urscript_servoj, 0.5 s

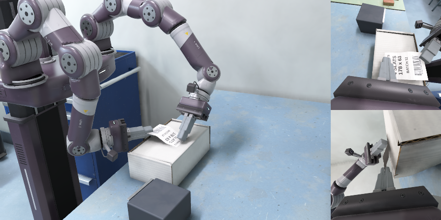R joints 2 52 74 76 -46 -104 -105, 396 -44 113, 74 67 -1, -1 0 -100, 0. L joints -8 56 32 54 -124 -58 -134, 509 -35 109, -15 -69 -71, -98 21 0, 0. Torso joints 780. Base. Camera 852 -823 571, -41 82 -40, 90 43 -5
servoj([0.0302, 0.9052, 1.2854, 1.3183, -0.7988, -1.8229, -1.8268]) # right
rq_move(254) # right
servoj([-0.1424, 0.9840, 0.5601, 0.9366, -2.1601, -1.0140, -2.3424]) # left
rq_move(255) # left
set_torso([0.780])
set_base([0.000, 0.000, 0.0000])

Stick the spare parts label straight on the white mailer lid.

servoj([0.0358, 0.9047, 1.2828, 1.3172, -0.8119, -1.8152, -1.8258]) # right
rq_move(219) # right
servoj([-0.1412, 0.9923, 0.5606, 0.9309, -2.1570, -1.0091, -2.3472]) # left
rq_move(254) # left
